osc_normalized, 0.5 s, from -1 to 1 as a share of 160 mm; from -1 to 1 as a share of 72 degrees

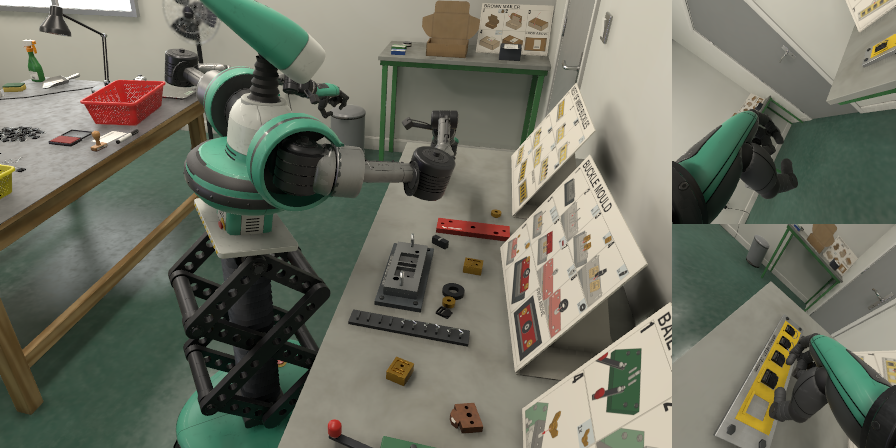R 609 95 48, 3 2 -100, 62 79 4, 22, tips 16 21 107, 17 73 108, 7 44 74, -10 40 66, -21 39 59. L 442 469 128, 37 24 -90, -92 -4 -39, 14, tips 17 -27 106, 17 -67 108, 6 -44 74, -10 -40 66, -21 -39 60. Base. Camera -275 -1135 731, 35 79 -51, 91 -41 -1

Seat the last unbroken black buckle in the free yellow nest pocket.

[-0.062, -0.438, 0.349, 0.103, -0.329, 0.091, 0.52, 0.000, 0.000, 0.000, 0.000, 0.000, 0.000, 0.000, 0.000, 0.000, 0.000, 0.000, 0.000, 0.000, 0.000, 0.000, 0.000, 0.000, 0.000, 0.000, 0.000, 0.000, 0.71, 0.000, 0.000, 0.000, 0.000, 0.000, 0.000, 0.000, 0.000, 0.000, 0.000, 0.000, 0.000, 0.000, 0.000, 0.000, 0.000, 0.000, 0.000]
